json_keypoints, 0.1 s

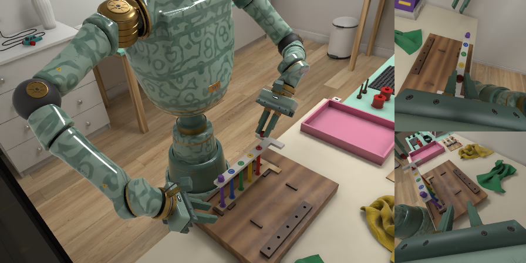R 442 -348 953, 32 69 -65, 91 -42 0, 30. L 379 -39 983, 1 -70 -72, -100 -2 0, 17. Base. Camera 799 -661 1588, -59 51 -62, 70 71 -9
{"right": {"points": [403.1, -431.1, 1030.9, 418.8, -337.4, 953.3, 464.3, -358.8, 953.1]}, "left": {"points": [377.2, 44.7, 1069.4, 360.4, -39.3, 983.4, 397.0, -38.6, 983.3]}, "base": [0.0, 0.0, 0.000]}

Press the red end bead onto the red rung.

{"right": {"points": [402.6, -431.1, 1031.1, 418.4, -337.4, 953.6, 463.9, -358.8, 953.4]}, "left": {"points": [373.6, 32.6, 1054.1, 365.9, -51.2, 968.0, 385.9, -50.6, 968.0]}}
